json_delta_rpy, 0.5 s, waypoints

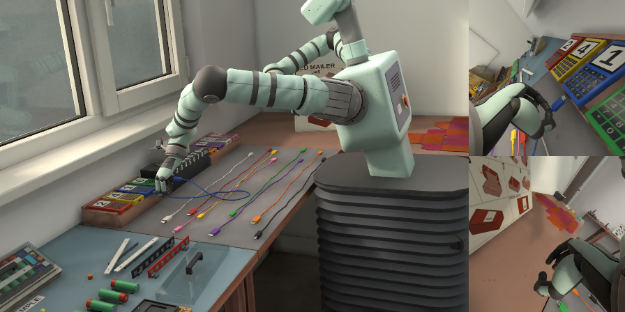R 379 -358 103, 4 -17 -98, -98 -18 -1, 9, tips 14 24 90, 15 55 92, 5 37 62. L 568 351 34, 8 1 -100, 9 -100 0, 0, tips 14 -34 91, 16 -45 93, 6 -38 52. Base. Camera -239 1489 573, 43 -85 -30, -90 -42 -8

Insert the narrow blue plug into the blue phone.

{"right": {"position": {"x": 0.3, "y": 0.0, "z": -0.2}, "grip": 0.11, "thumb": {"thumb_x": 0.0, "thumb_y": -0.2, "thumb_z": 0.1}, "index": {"index_x": -0.1, "index_y": 0.5, "index_z": 0.1}, "middle": {"middle_x": 0.0, "middle_y": 0.0, "middle_z": -0.1}}, "left": {"position": {"x": 9.1, "y": -0.5, "z": -1.5}, "rotation": {"roll": -0.1, "pitch": 1.1, "yaw": 0.0}, "thumb": {"thumb_x": 2.8, "thumb_y": -16.1, "thumb_z": -11.0}, "index": {"index_x": 2.7, "index_y": 16.0, "index_z": -11.5}, "middle": {"middle_x": 0.0, "middle_y": -0.3, "middle_z": -0.4}}}
